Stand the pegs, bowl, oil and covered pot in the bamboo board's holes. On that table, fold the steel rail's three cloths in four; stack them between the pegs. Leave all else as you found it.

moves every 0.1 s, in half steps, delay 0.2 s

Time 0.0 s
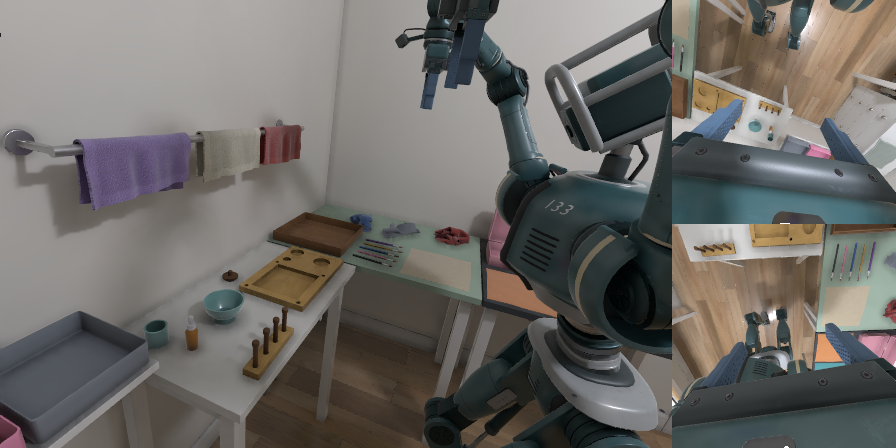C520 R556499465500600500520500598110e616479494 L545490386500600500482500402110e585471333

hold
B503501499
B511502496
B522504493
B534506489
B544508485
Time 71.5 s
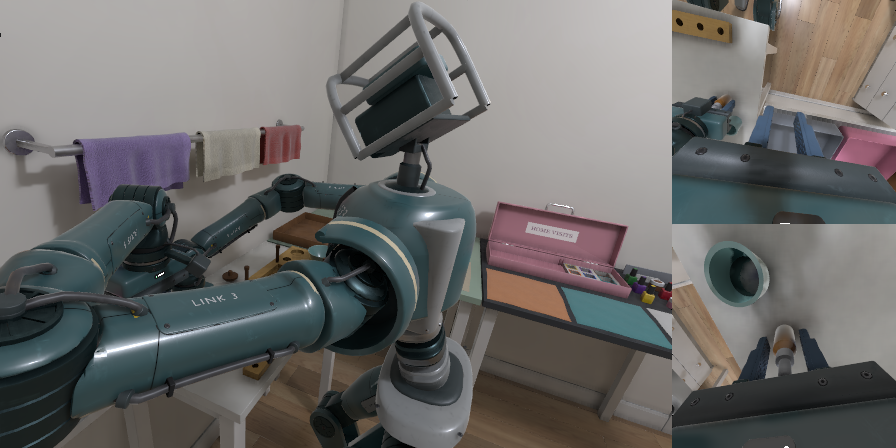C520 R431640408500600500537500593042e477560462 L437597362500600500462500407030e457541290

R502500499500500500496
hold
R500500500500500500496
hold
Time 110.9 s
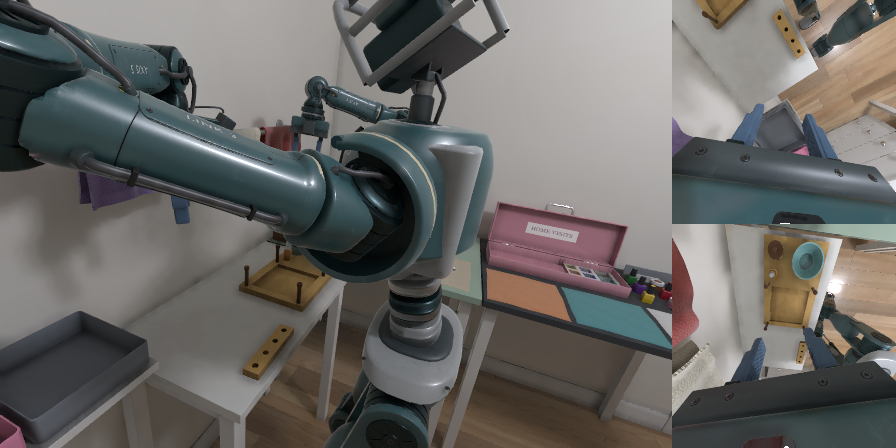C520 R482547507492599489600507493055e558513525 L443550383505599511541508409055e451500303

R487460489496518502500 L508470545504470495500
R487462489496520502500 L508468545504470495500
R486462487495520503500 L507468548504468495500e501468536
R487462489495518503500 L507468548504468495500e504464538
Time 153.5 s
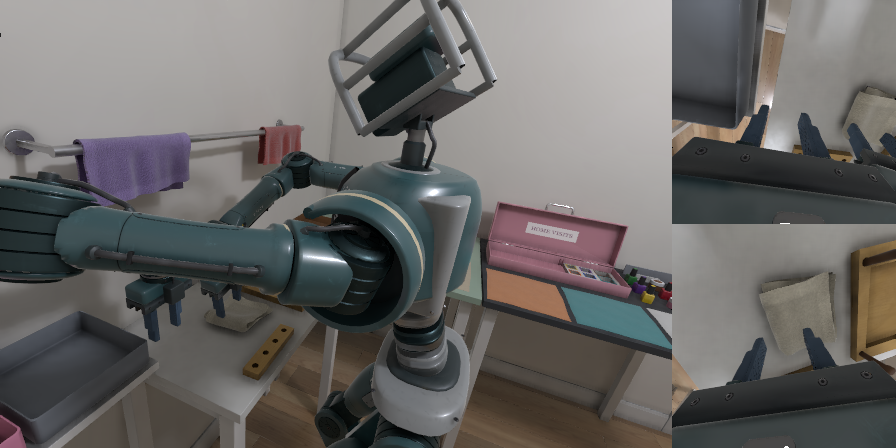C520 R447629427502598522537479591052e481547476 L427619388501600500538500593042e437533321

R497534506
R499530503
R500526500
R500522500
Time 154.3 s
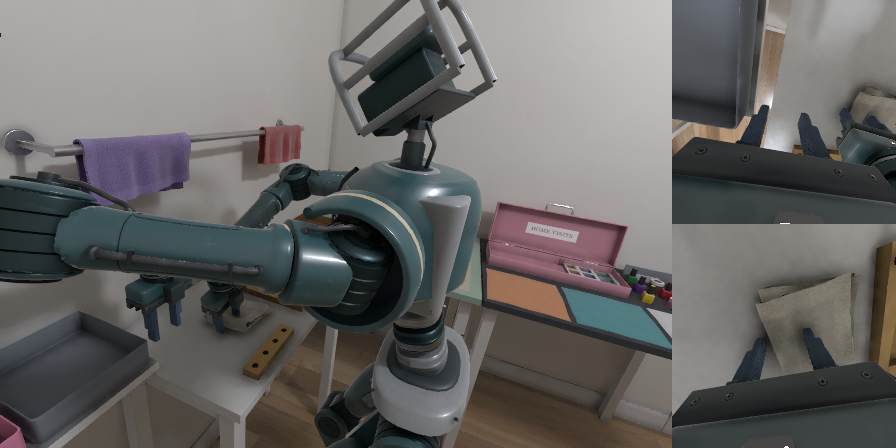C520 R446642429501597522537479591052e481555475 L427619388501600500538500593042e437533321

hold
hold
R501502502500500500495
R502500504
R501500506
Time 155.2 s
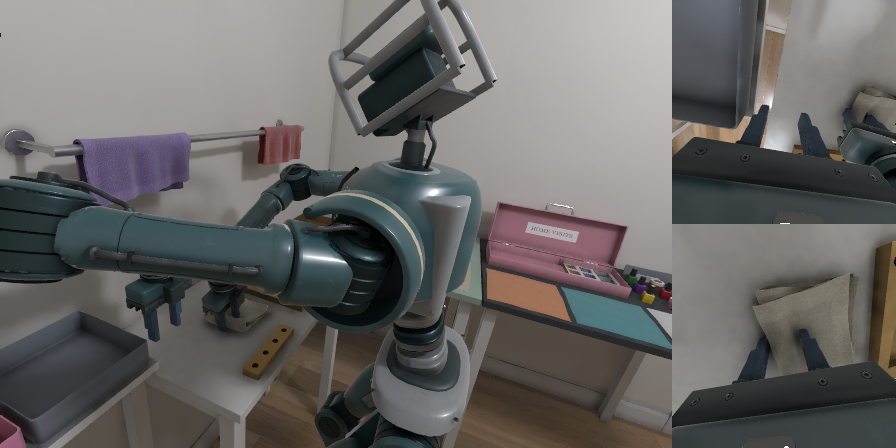C520 R447643430501598522537479591042e481555475 L427619388501600500538500593042e437533321

R501500506500500500495
R504500507
R503500505500500500495
R502502508
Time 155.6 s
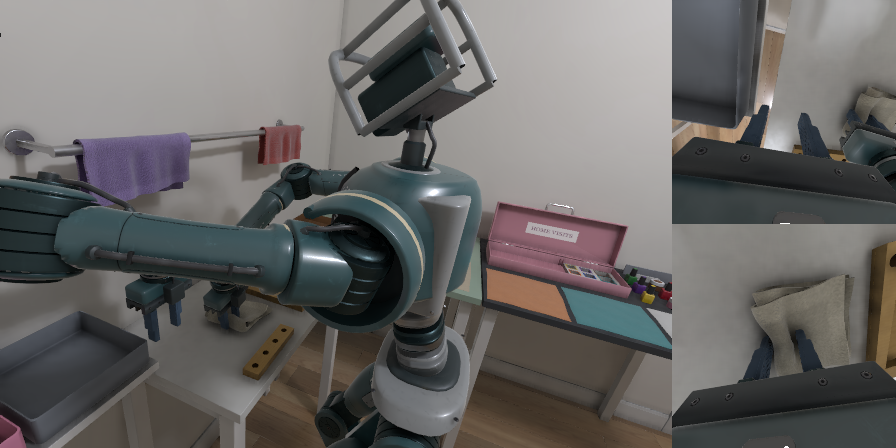C520 R447642431501597522537479590033e481555476 L427619388501600500538500593042e437533321

R501500506498500501495
R504500507
R503500505500500500495
hold
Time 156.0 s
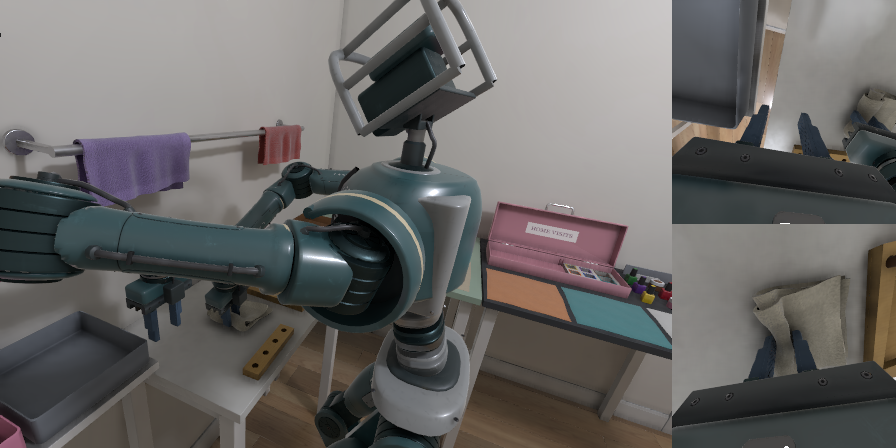C520 R447642433501598522537479591024e482554478 L427619388501600500538500593042e437533321

R500502504500500500495
hold
R501502502500500500495
hold
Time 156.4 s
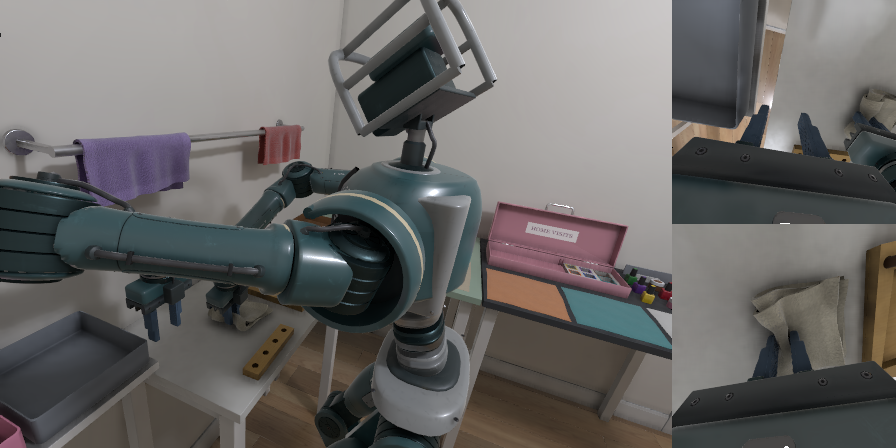C520 R448642433501598522537480591018e482554479 L427619388501600500538500593042e437533321

R501504502502500499495
hold
hold
hold
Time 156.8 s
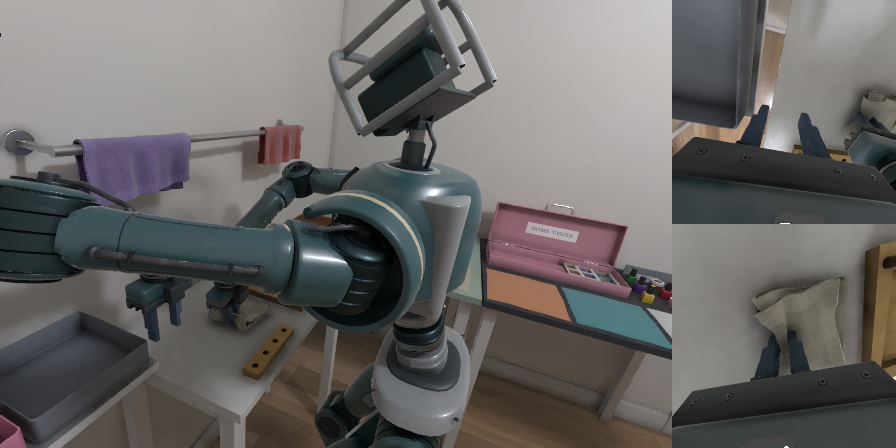C520 R448642433501597522537479591014e482554478 L427619388501600500538500593042e437533321

R502500504499500498496
R503494505497500499505
R506486511
R509480513496500502505
R510474515496500500500
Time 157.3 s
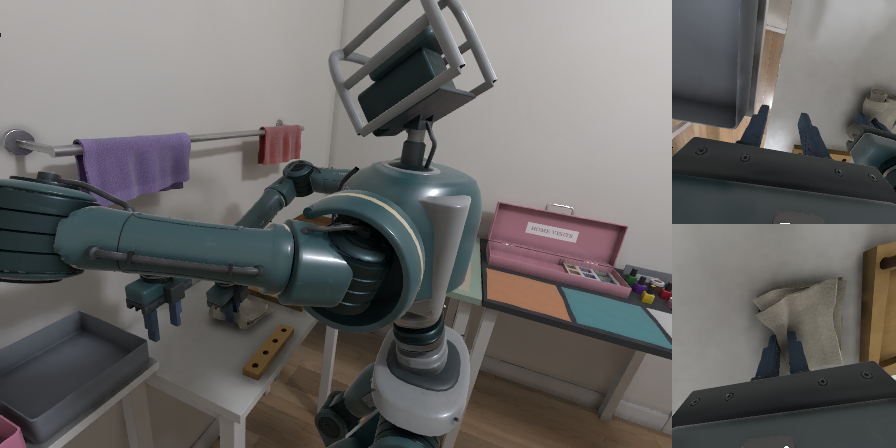C520 R448641434501598521537480591012e482553479 L427619388501600500538500593042e437533321

R508468516496500500505
R511464517496500500500
R515462519495500503500
R517460523493500504500
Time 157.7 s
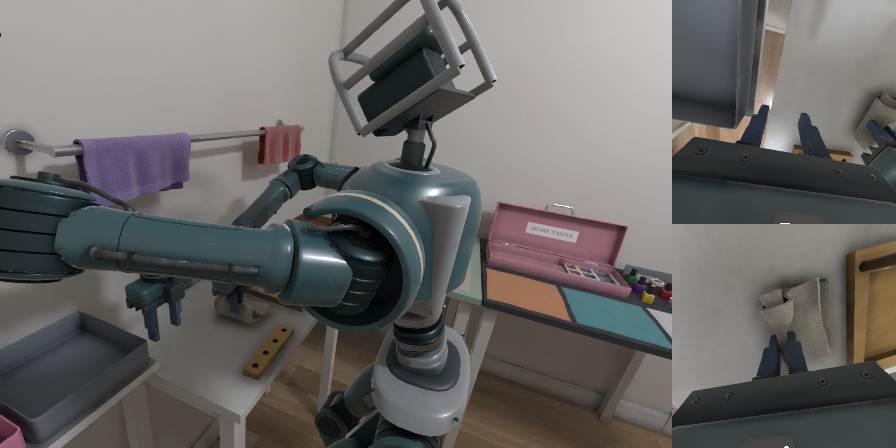C520 R450635437500598518537483591011e485550485 L427619388501600500538500593042e437533321

R518458525493500504500
R520458525494500501500
R521458527494500501500
R522460529492500502500
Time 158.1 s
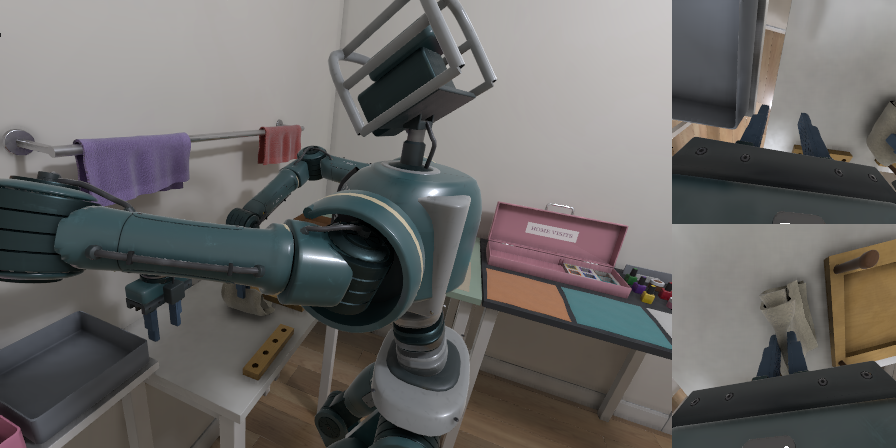C520 R454626442498599513537489592011e490544493 L427619388501600500538500593042e437533321

R520460530493500504500
R522460529495500503500
R522458529494500501500
R523462531494500501500
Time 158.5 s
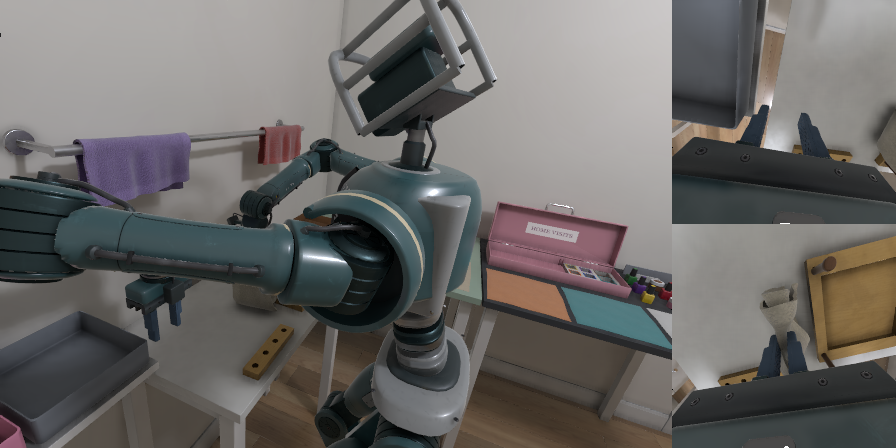C520 R458618448496600508537494593011e498540503 L427619388501600500538500593042e437533321

R523468531495500503500
R522482534496500502500
R519492535496502500500e541492526
R519498535 Le501496502
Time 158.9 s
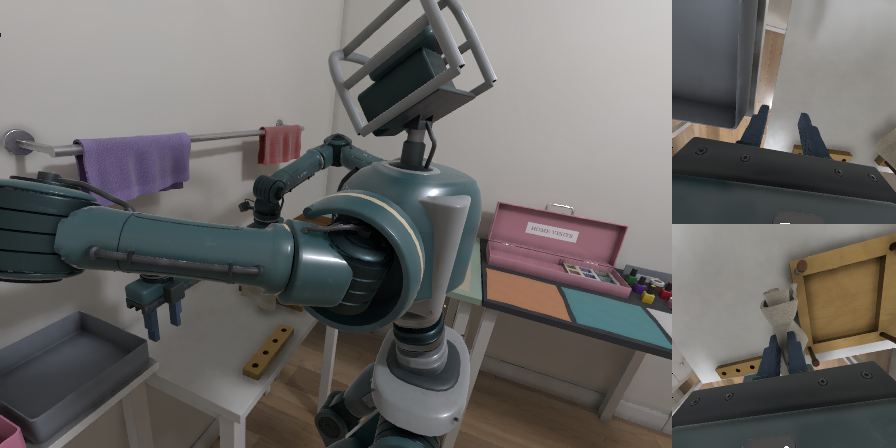C520 R463610454494600504537498593011e507536510 L427619388501600500538500593042e437533321

R517500536500500500500
R518502538
R518502538
R514502531
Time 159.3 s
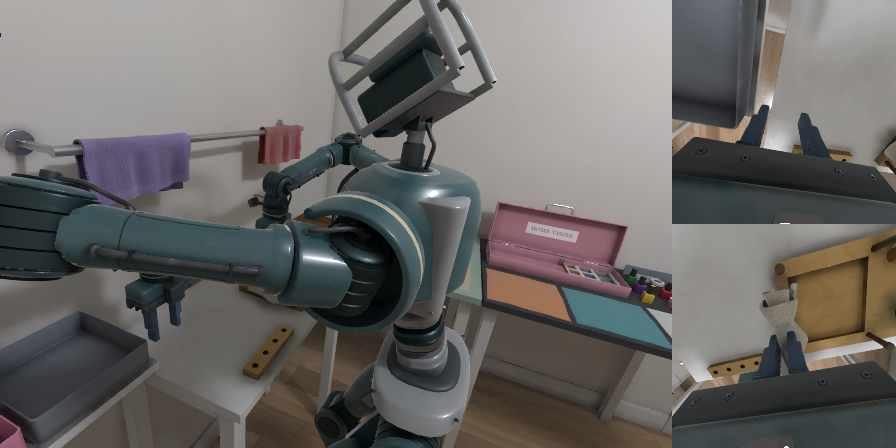C520 R467610462494600503538499593011e515535516 L427619388501600500538500593042e437532321

R509502522
R504500512
R502500504
hold
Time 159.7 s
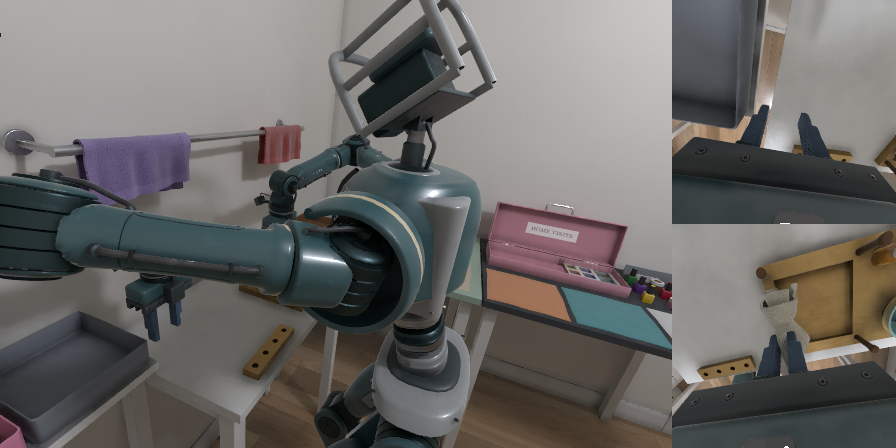C520 R469610468494600503538499593011e522536519 L427619388501600500538500593042e437532321

R500500500
hold
hold
hold
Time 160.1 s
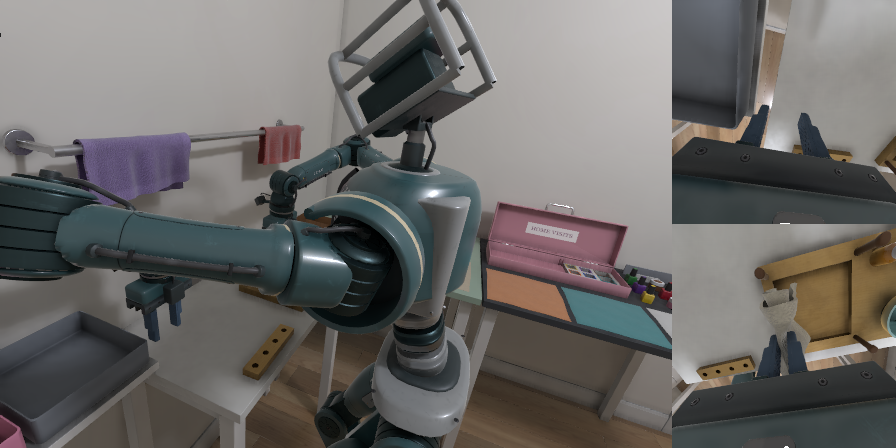C520 R470610468494600503537499593011e522536520 L427619388501600500538500593042e437532321

hold
hold
hold
hold
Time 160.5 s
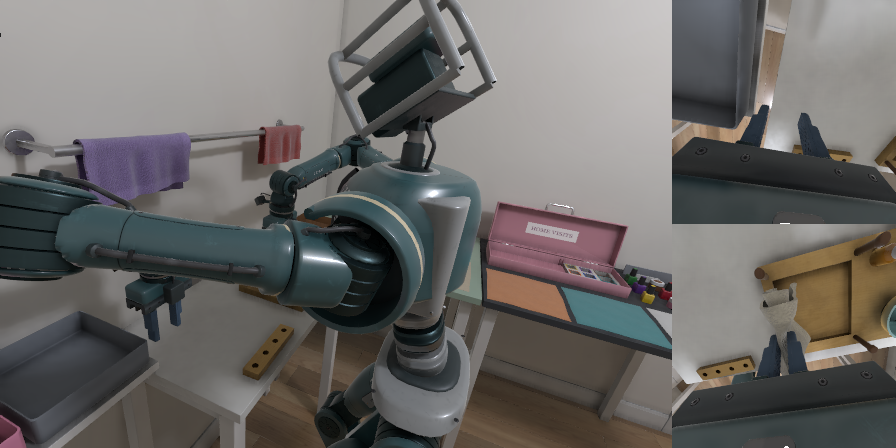C520 R470610468494600503538499593011e522536520 L427619388501600500538500593042e437532321

hold
hold
hold
hold
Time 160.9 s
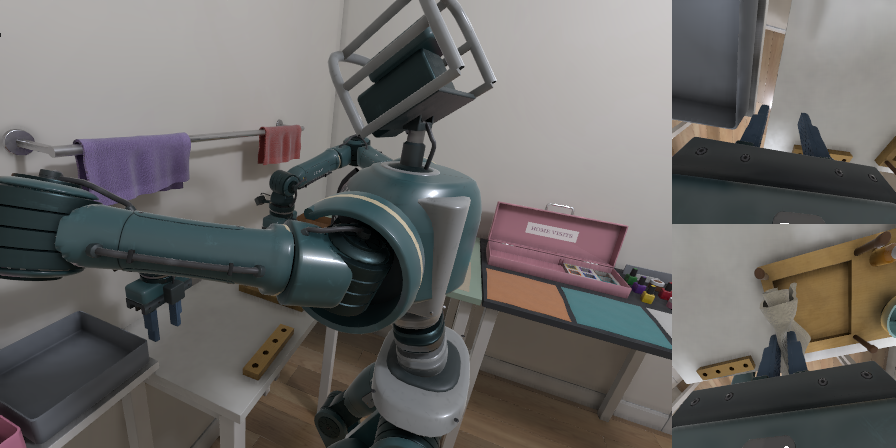C520 R470610468494600503538499593011e522536520 L427619388501600500538500593042e437532321

hold
hold
hold
hold
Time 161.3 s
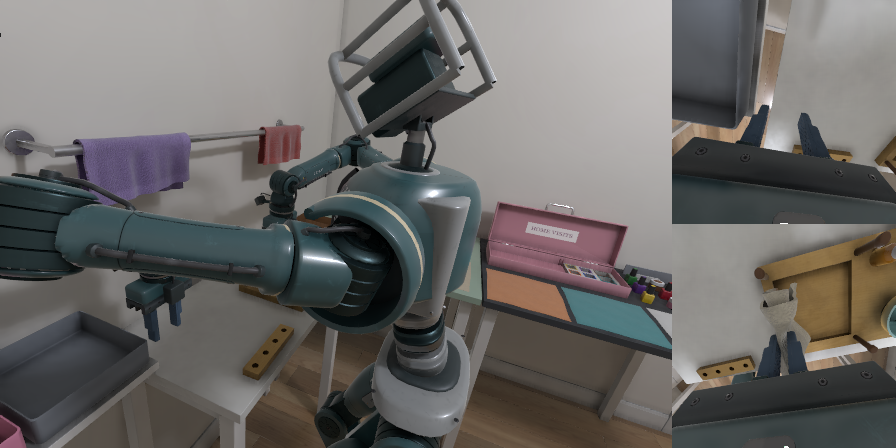C520 R470610468494600503538499593011e522536520 L427619388501600500538500593042e437532321

hold
hold
hold
hold
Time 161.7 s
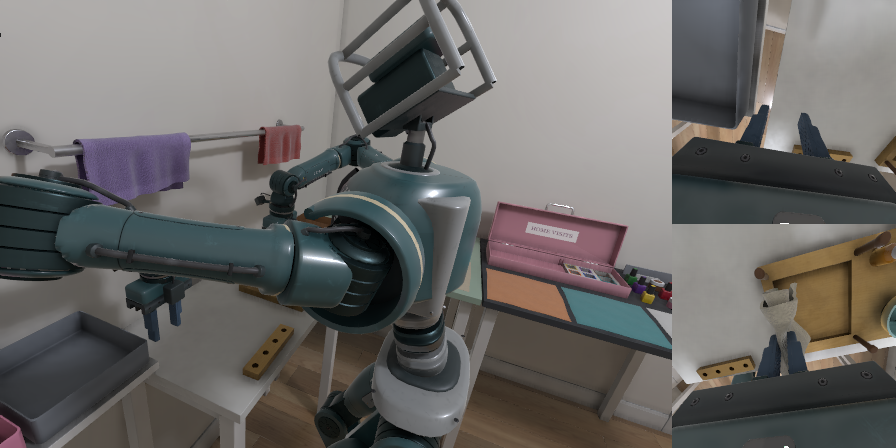C520 R470610468494600503538499593011e522536520 L427619388501600500538500593042e437532321

hold
R506498511
R510496524504500498500
R515496537505500497500
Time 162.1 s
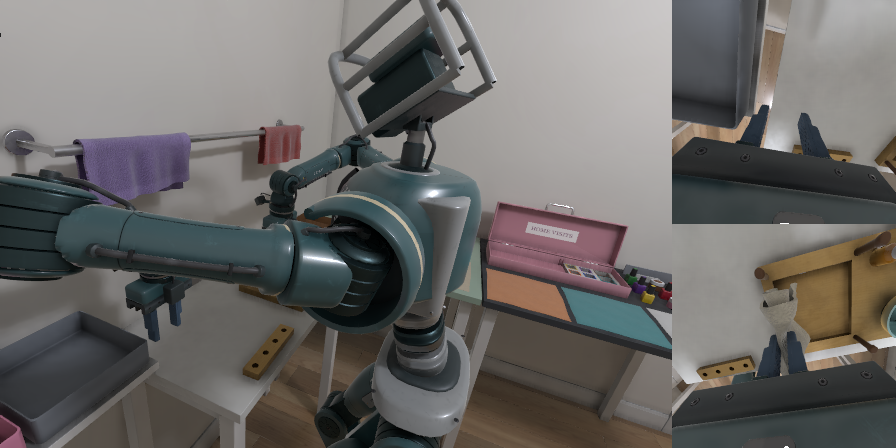C520 R470610468494600503537499593011e522536520 L427619388501600500538500593042e437532321

R519496544508500498500
R521496548510500497500
R521496548512500496500
R519498544510500497500
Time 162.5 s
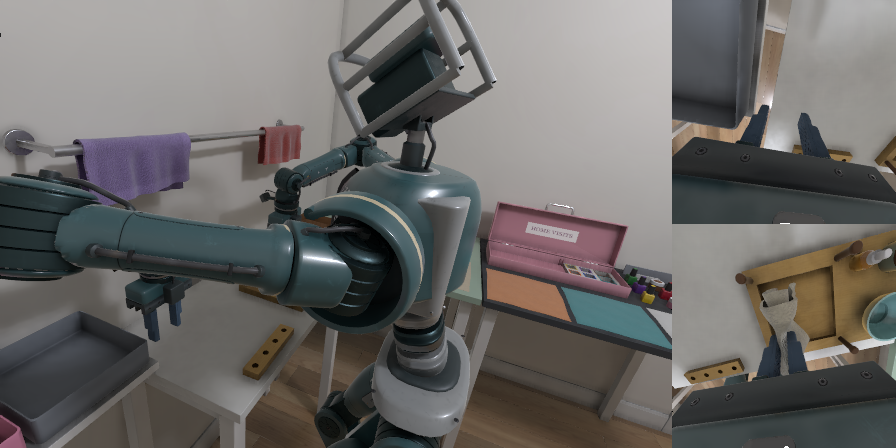C520 R473609476495600507537495593011e528536522 L427619388501600500538500593042e437532321

R518500543509500495500
R517502541509500495500
R514502540512500496500e518494504
R515504537512500496500e515494503
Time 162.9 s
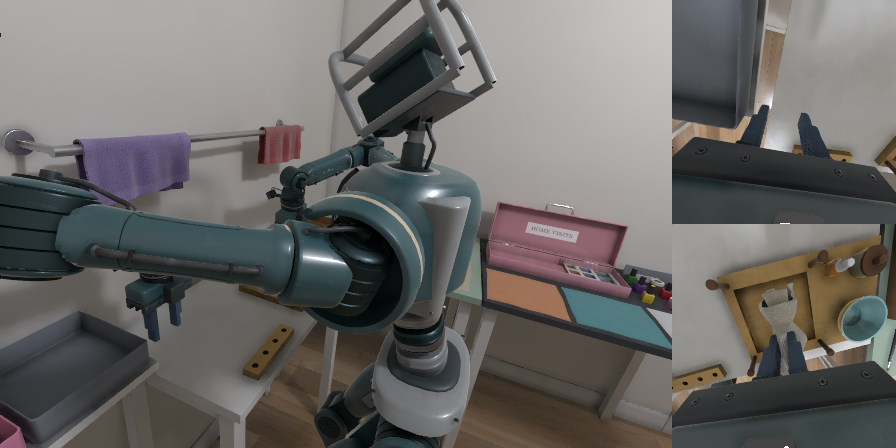C520 R477609486499599514537487592011e534536524 L427619388501600500538500593042e437532321

R514506535510500497500
R514508535509500495500
R512510532509500495500
R509510525510500497500
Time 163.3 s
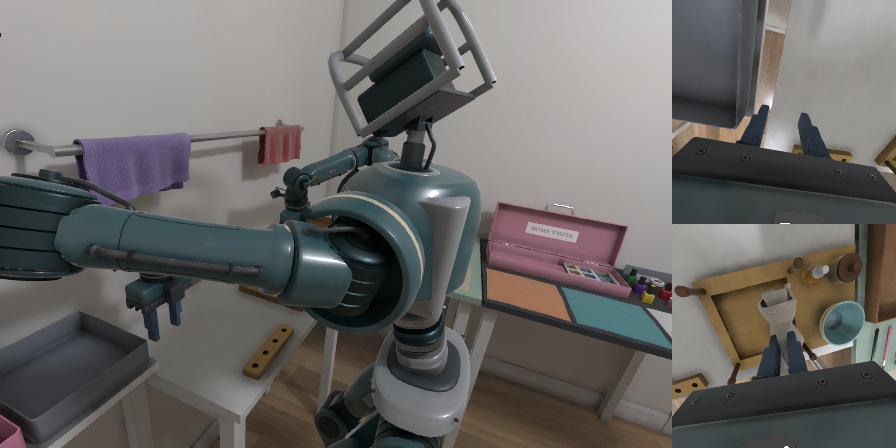C520 R480610493501598521537480591011e538536525 L427619388501600500538500593042e437532321

R507508517
R505504509504500498500
R502500504
hold
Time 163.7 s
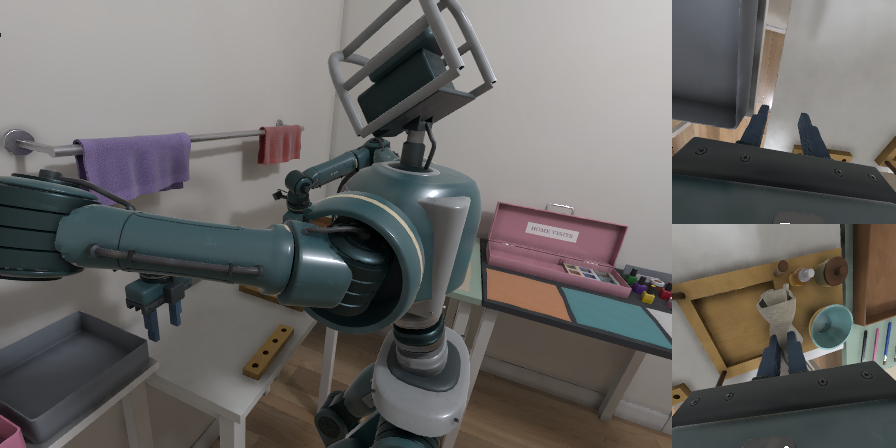C520 R482612498503597526536475590011e540537525 L427619388501600500538500593042e437532321

hold
hold
hold
hold
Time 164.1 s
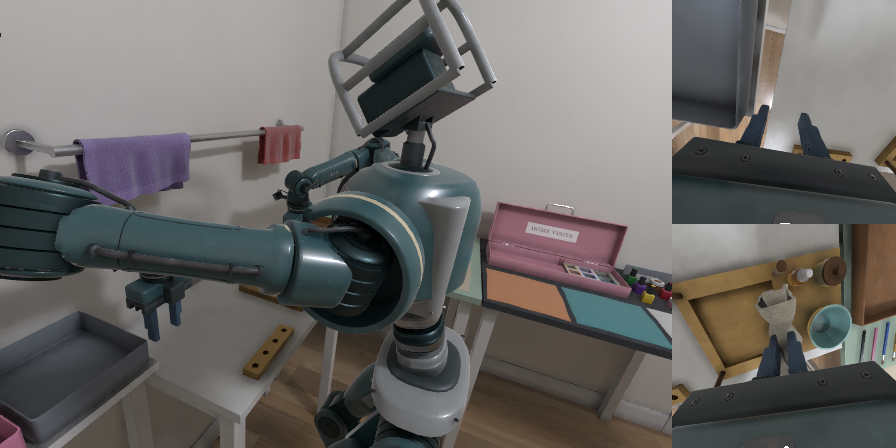C520 R482612498503596526536474590011e540537525 L427619388501600500538500593042e437532321

hold
R501504506
R503508514
R504514516500502500500
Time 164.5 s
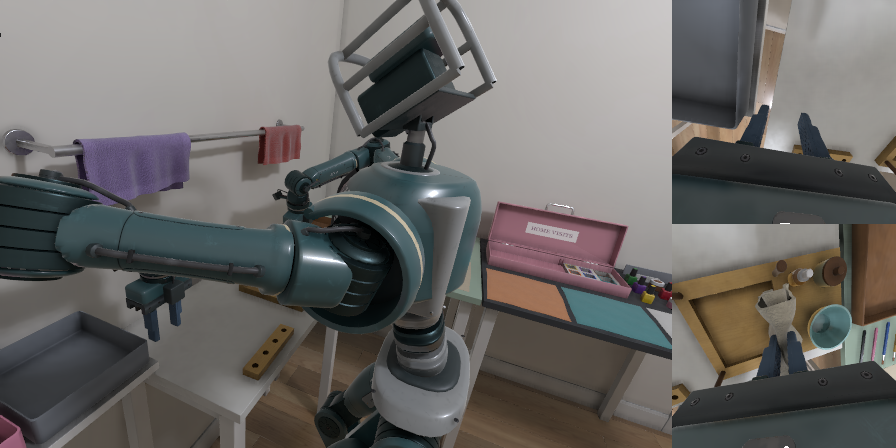C520 R482612498503596526536474590011e540537525 L427619388501600500538500593042e437532321

R504516512
R500516500
R493516488
R491516478
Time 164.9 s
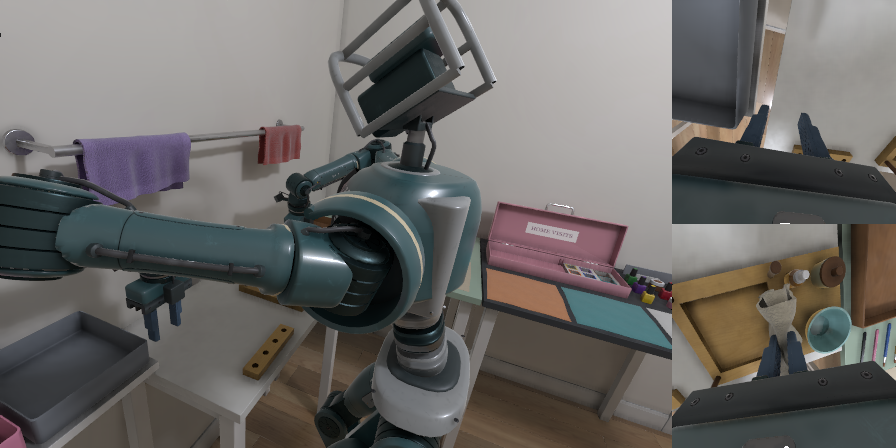C520 R483615501503596526537474589011e541538526 L427619388501600499538500593042e437532321

R490514476503500501500
R490514476
R490514476
R491516478502500499500
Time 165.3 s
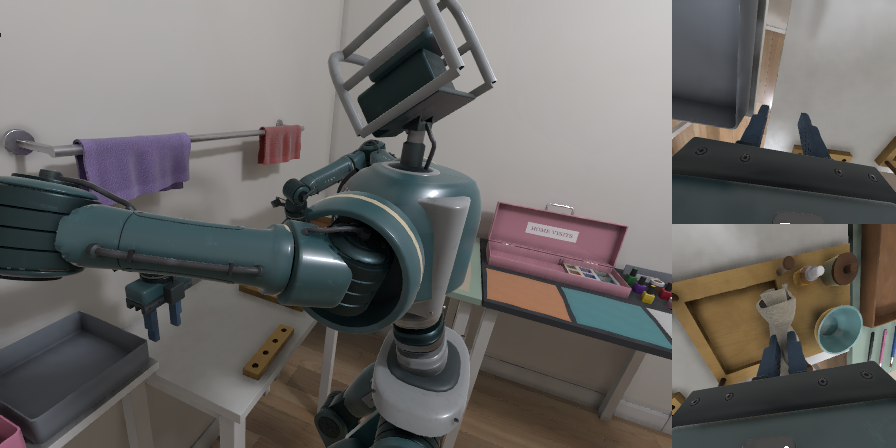C520 R481618497503596527537474589011e537539525 L427619388501600499538500593042e437532321

R491518480
R493518483502500499500
R494520485e475500491
R495524487502500499500
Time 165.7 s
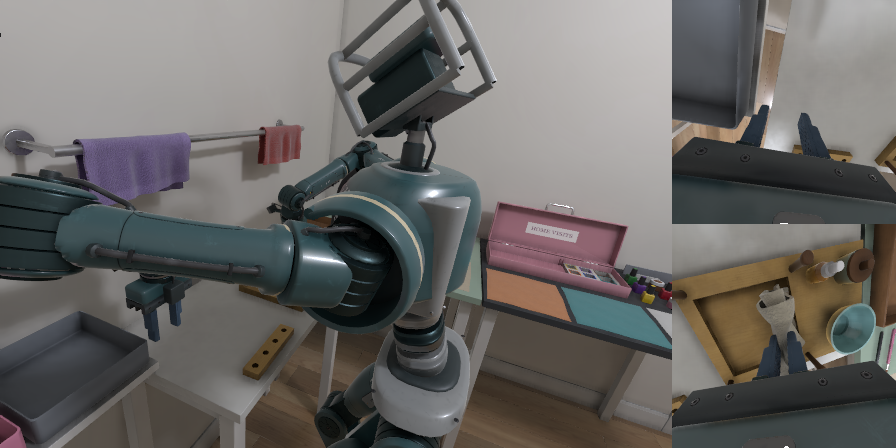C520 R479622492503596528536473589011e530540523 L427619388501600499538500593042e437532321

R497524490
R499522494502500499500
R498516496
hold
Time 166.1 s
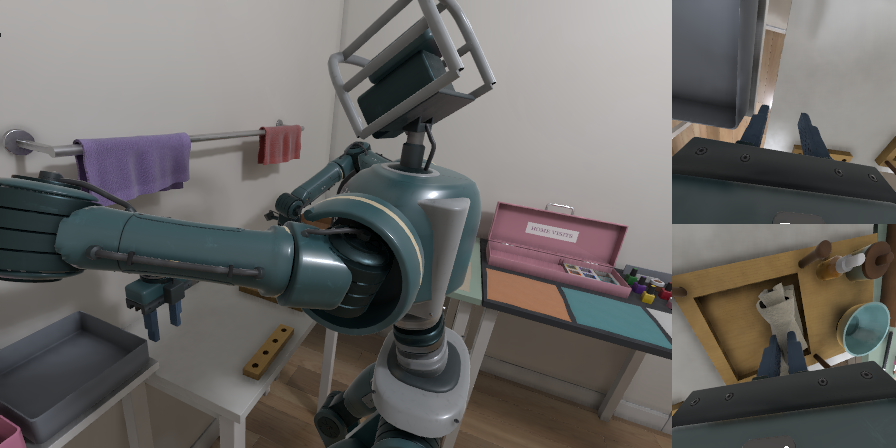C520 R478626490504596529536472589011e525541521 L427619388501600499538500593042e438532321

hold
hold
R498506496502500499500
R497512495
R495518491
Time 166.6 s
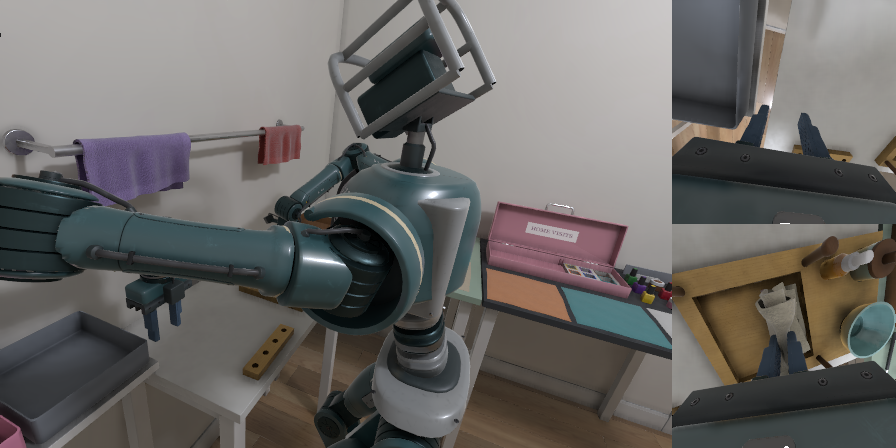C520 R478628489504596529536471589011e524542521 L427619388501600500538500593042e438532321

R493522488
R493522488
R493520488
R495520487498500501500
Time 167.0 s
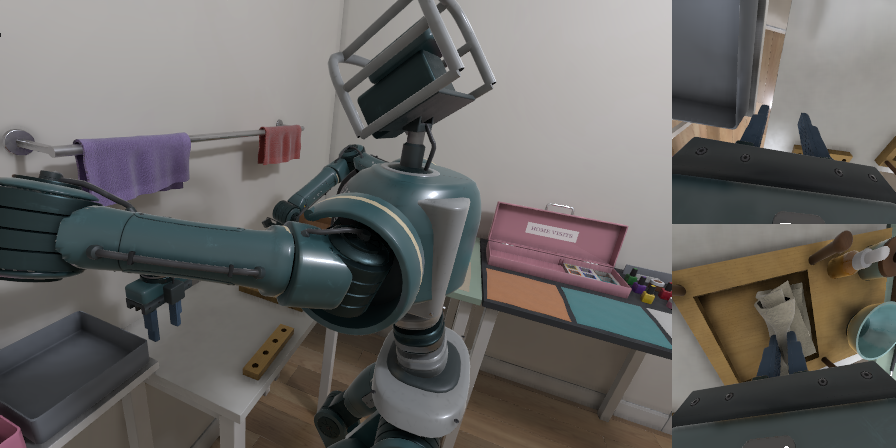C520 R477631487505595530536471589011e521544520 L427619388501600499538500593042e438532321

R495518487496500502500
R495512491496500502500
R496510493496500502500
hold
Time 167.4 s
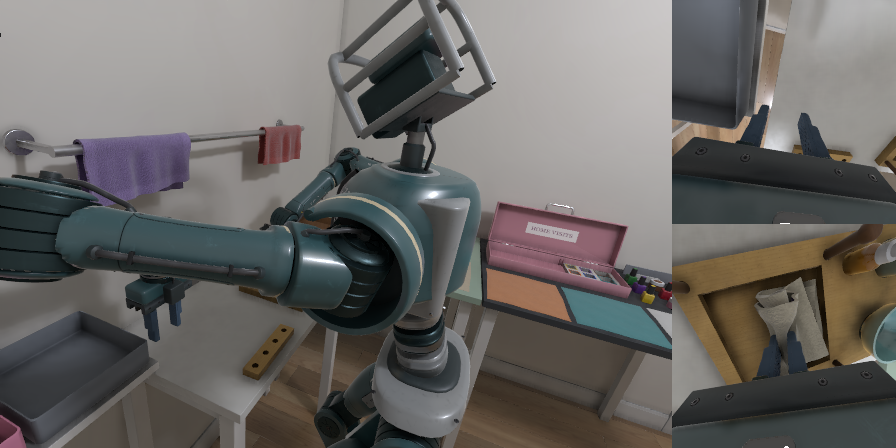C520 R476635485504596529536472589011e518547518 L427619388501600500538500593042e438532321

hold
R500500500
hold
R499500498500500500539
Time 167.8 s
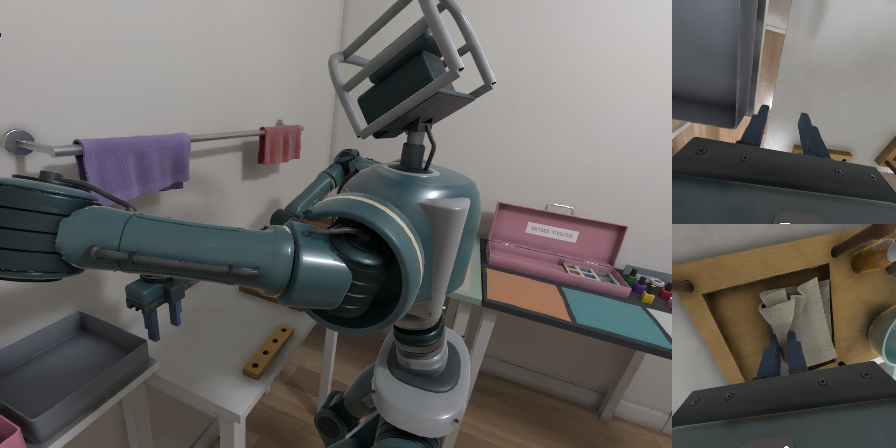C520 R475637484503596527536474589011e518547518 L427619388501600500538500593042e438532321

R499498494496500502500
R497496490492500502500
R497496490490500503500
R494496489490500503500
R496496488491500505500
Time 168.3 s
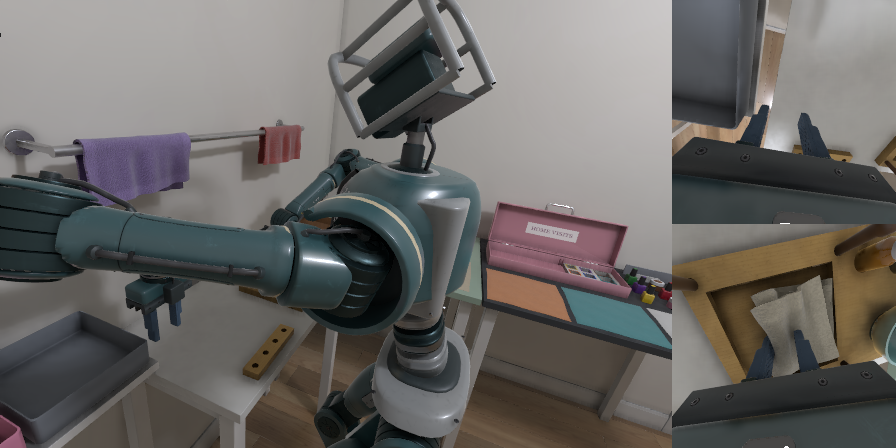C520 R475636483502597524537476590033e518547519 L427619388501600500538500593042e438532321

R496496488491500505500
R496496488490500503500
R496496488490500503500
R498492492
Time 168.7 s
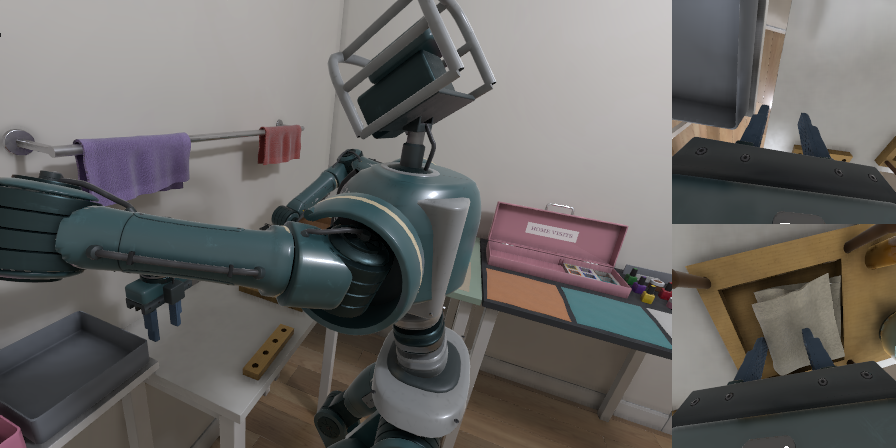C520 R474636480500598518537484591050e521547520 L427619388501600500538500593042e438532321

R499486494495500503500
R496476493495500503500
R495468491493500504500
R496462488492500502500
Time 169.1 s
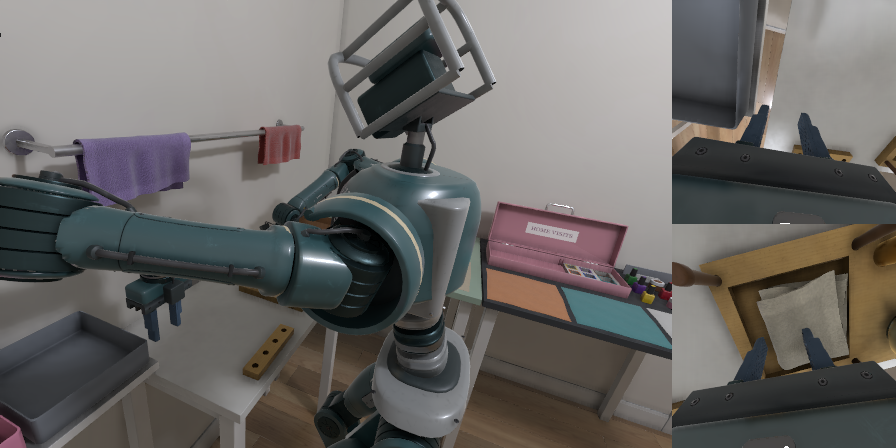C520 R474634478498599513538489592050e522547520 L427619388501600500538500593042e438532321

R495456487492500502500
R492448481495500503500
R493444479495500503500e502472499
R492436472
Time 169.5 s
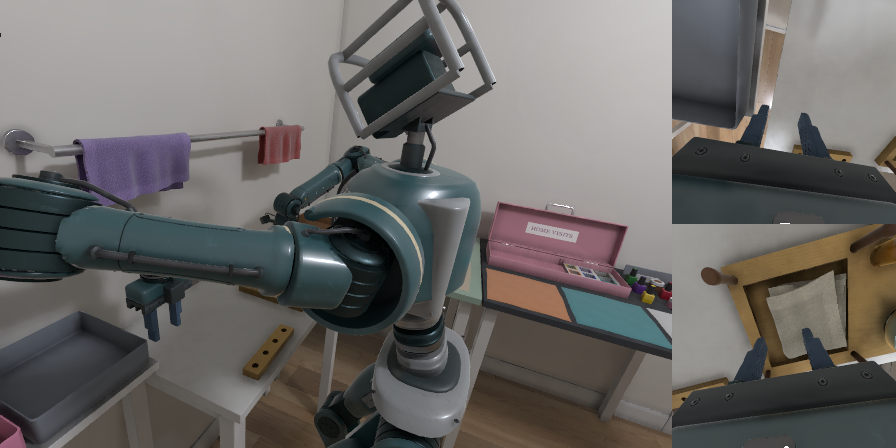C520 R473626476496600507538495592050e525544522 L427619388501600500538500593042e438532321

R490434469496500500500
R491442471496500500500
R493456479
R496476488
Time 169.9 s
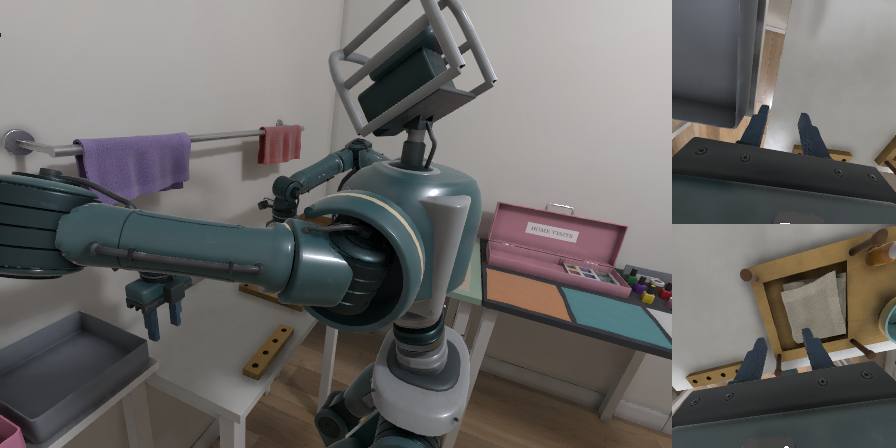C520 R471613471494600504538498593050e524538521 L427619388501600500538500593042e437532321

hold
R500500500
hold
hold
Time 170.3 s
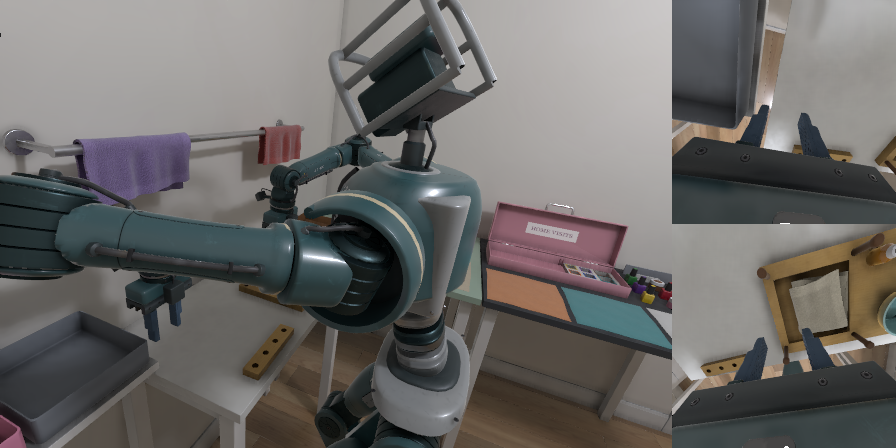C520 R470607468494600503538500593050e523536520 L427619388501600499538500593042e437532321

R500492500e502488499 L500490500
R500476500e503474501 L500474500e503476496
R500456500e503462501 L500458500e503460496
R500452500e503458501 L500452500501500502500e501454497
R500456500e503458501 L500458500e501458497
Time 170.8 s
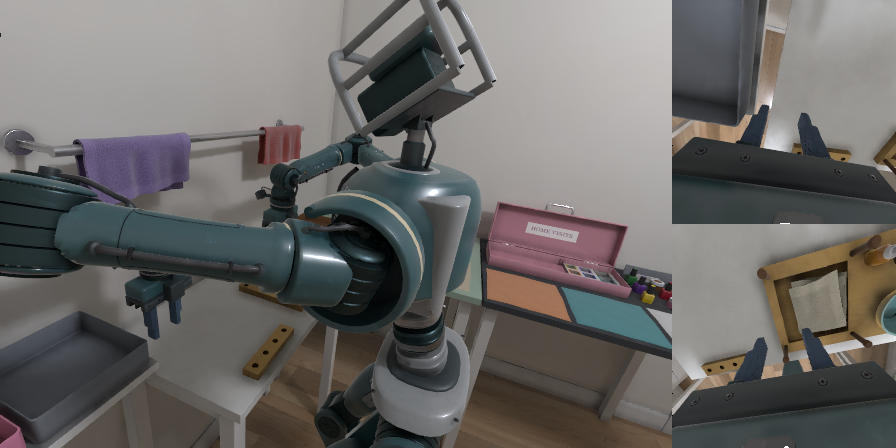C520 R470605468494600503538500593050e524533520 L427617388501600499538500593042e438530321

R500464500e501462502 L500462500e500462500
R500462500e501462502 L500462500e498462501
R500460500e500458500 L500462500e498458501
R500468500e500460500 L500468500e497460504
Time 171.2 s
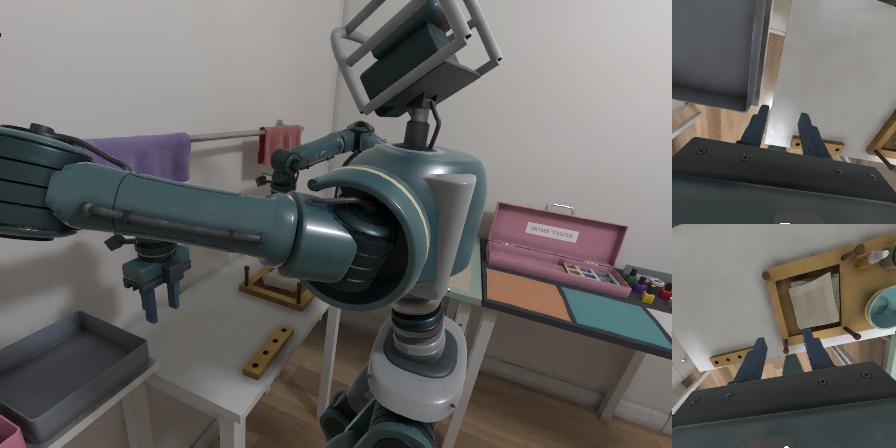C520 R470595468494600503538500593050e524525520 L427607388500600500537500593042e438521321

R500484500e498474501 L500482500e497476504
L500496500
hold
hold
